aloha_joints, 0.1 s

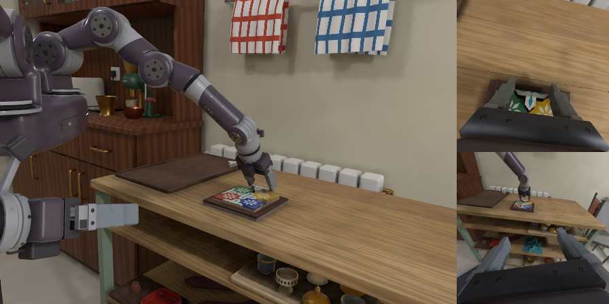R joints 84 72 -7 127 -125 -68 153, 247 -331 910, 70 66 -26, 71 -64 28, 94. L joints -14 64 51 15 132 -39 92, 641 152 795, 42 39 -82, 67 -74 0, 68. Torso joints 734. Base. Camera 324 -826 1120, 20 95 -22, 98 -20 4
[-0.246, 1.118, 0.893, 0.262, 2.296, -0.689, 1.601, 0.72, 1.468, 1.259, -0.130, 2.211, -2.174, -1.189, 2.679, 1.00, 0.734, 0.000, 0.000, 0.000]

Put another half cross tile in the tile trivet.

[-0.254, 1.102, 0.913, 0.266, 2.291, -0.690, 1.615, 0.61, 1.468, 1.259, -0.130, 2.212, -2.173, -1.189, 2.679, 1.00, 0.734, 0.000, 0.000, 0.000]
